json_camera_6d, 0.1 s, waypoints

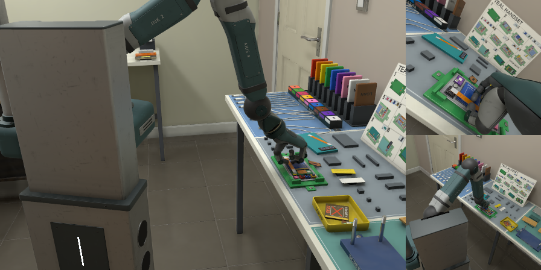R 266 93 1206, 2 89 46, 100 -5 5, 0, tips 18 35 107, 19 55 108, 7 45 65. Base. Camera 573, -3 -92 -38
{"arm": {"position": [0.266, 0.093, 1.206], "rotation": [-0.068, -0.461, 0.885, 0.998, -0.049, 0.051], "gripper": 0.000, "thumb": [0.018, 0.035, 0.107], "index": [0.019, 0.055, 0.108], "middle": [0.007, 0.045, 0.065]}, "base": [0.000, 0.000, 0.000]}

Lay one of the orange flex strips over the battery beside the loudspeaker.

{"arm": {"position": [0.266, 0.093, 1.206], "rotation": [-0.065, -0.462, 0.884, 0.998, -0.047, 0.048], "gripper": 0.001, "thumb": [0.018, 0.038, 0.105], "index": [0.019, 0.052, 0.107], "middle": [0.007, 0.045, 0.065]}, "base": [-0.001, 0.000, 0.000]}
